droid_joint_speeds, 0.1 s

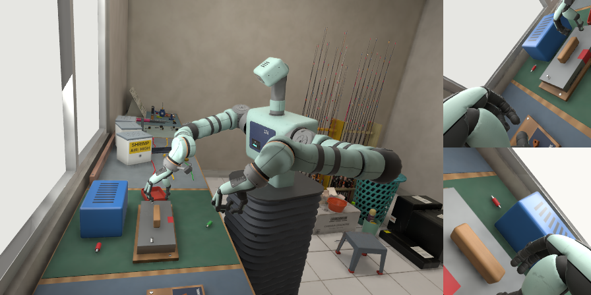R joints 85 13 -62 71 78 -110 114, 568 65 101, -12 0 -99, 98 -17 -12, 38, tips 13 14 105, 18 65 105, 3 64 105. L joints 34 98 -19 105 119 -64 14, 490 399 216, 0 0 -100, -90 43 0, 5, tips 14 -26 90, 15 -52 92, 5 -37 62. Torso joints 220. Base. Camera 819 903 569, -48 -83 -29, -88 46 12

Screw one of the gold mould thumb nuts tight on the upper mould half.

[-0.39, 0.81, 0.01, 1.27, 0.19, -0.36, 0.45, 0.53, 0.000, 0.000, 0.000, 0.000, 0.000, 0.000, 0.000, 0.000, 0.000, -0.02, 0.01, 0.01, -0.01, 0.02, 0.02, -0.03, 0.93, 0.000, 0.000, 0.000, 0.000, 0.000, 0.000, 0.000, 0.000, 0.000, 0.000, 0.000, 0.000, 0.00]
